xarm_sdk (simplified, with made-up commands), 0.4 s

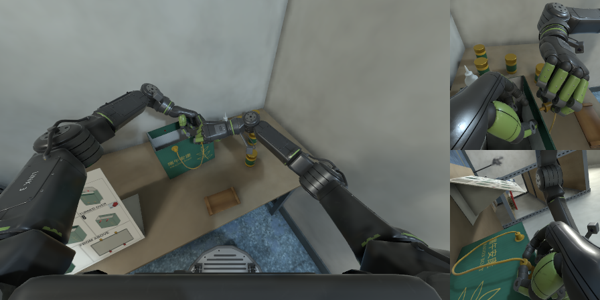R 515 106 963, 20 70 -69, -50 68 54, 5, tips 17 30 106, 19 54 108, 6 44 65, -10 42 57, -21 41 53. L 552 122 971, -53 -31 -79, -52 85 1, 14, tips 16 -26 124, 15 -68 125, 6 -44 74, -10 -40 66, -21 -39 59. Base. Head 0 50. Camera 102 1 1411, 64 0 -77, 0 -100 0
right.set_servo_cartesian([514.6, 106.4, 963.4, 142.0, 29.1, -164.3])
right.set_gripper_position(43)
right.move_thumb(17.1, 29.6, 106.4)
right.move_index(18.7, 54.5, 108.1)
right.move_middle(6.4, 44.5, 64.7)
right.move_ring(-9.7, 42.4, 57.5)
right.move_little(-21.2, 40.6, 52.7)
left.set_servo_cartesian([552.1, 122.0, 970.7, 179.2, -37.8, -148.0])
left.set_gripper_position(128)
left.move_thumb(15.6, -26.2, 124.3)
left.move_index(15.1, -67.6, 125.1)
left.move_middle(6.3, -43.8, 74.2)
left.move_ring(-9.8, -39.9, 66.2)
left.move_little(-21.4, -39.4, 59.4)
base.move(0.0, 0.0, 0.0)
head.move(-0.1, 49.9)

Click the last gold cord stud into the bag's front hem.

right.set_servo_cartesian([521.6, 110.3, 963.4, 142.0, 29.2, -164.4])
right.set_gripper_position(15)
right.move_thumb(16.7, 30.5, 105.8)
right.move_index(19.6, 50.0, 105.1)
right.move_middle(6.4, 44.5, 64.4)
right.move_ring(-9.8, 42.4, 57.2)
right.move_little(-20.9, 41.1, 52.4)
left.set_servo_cartesian([550.2, 120.8, 970.4, 179.2, -37.8, -148.0])
left.set_gripper_position(130)
left.move_thumb(15.4, -26.1, 124.3)
left.move_index(15.5, -67.3, 125.3)
left.move_middle(6.1, -43.9, 73.7)
left.move_ring(-9.9, -40.0, 65.5)
left.move_little(-21.1, -39.5, 59.5)
head.move(0.0, 49.9)
